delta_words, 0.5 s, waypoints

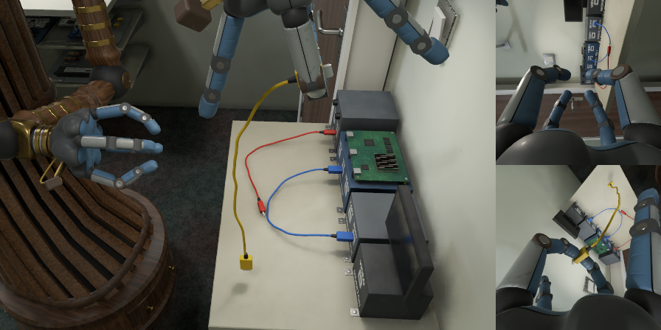R 78 262 404, 32 95 -1, 5 0 100, 5, tips 0 -12 162, 130 0 170, 2 13 162, -123 0 175. L -185 542 614, 100 3 -5, -6 71 -71, 48, tips 0 34 178, 33 0 179, 0 -34 179, -33 0 179. Camera 679, 0 69 72, 100 0 0

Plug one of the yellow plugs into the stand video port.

R down 138 away 15 tipleft 10 close 5t500511491i501500500m497482485r494500496 L right 0 close 1t500500500i500500500m500500500r500500500
